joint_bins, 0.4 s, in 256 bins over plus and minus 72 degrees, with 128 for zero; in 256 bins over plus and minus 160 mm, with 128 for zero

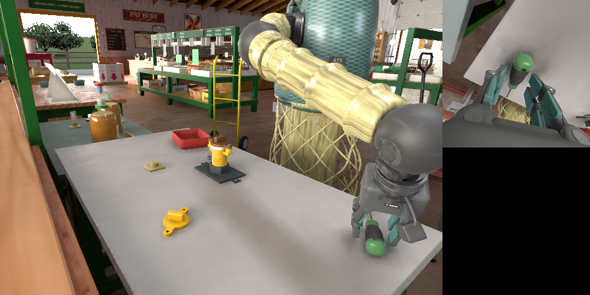R joints 83 12 77 41 -62 -98 44, 889 -61 38, -50 14 -86, -27 -96 0, 46. Torso joints 702. Camera 1360 -285 331, -94 -13 -32, -14 99 2

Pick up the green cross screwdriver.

128 128 128 128 128 128 128 104 128
